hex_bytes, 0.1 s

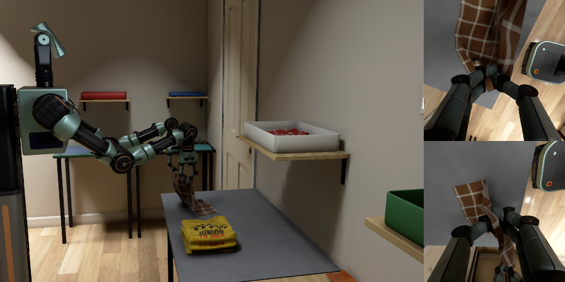R -105 485 1647, 0 99 14, -97 3 -25, 0, tips 0 -2 145, 12 4 146, -12 3 147. L -172 485 1809, 13 97 -21, -84 0 -54, 0, tips 0 0 143, 12 -4 147, -12 -4 147. Base. Camera 1413, 0 18 98, 100 -1 0

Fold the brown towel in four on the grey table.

7FE7F8803800800800FFF8008008008008008008008008008057F4804800800800FFF800800800800800800800800800800800800
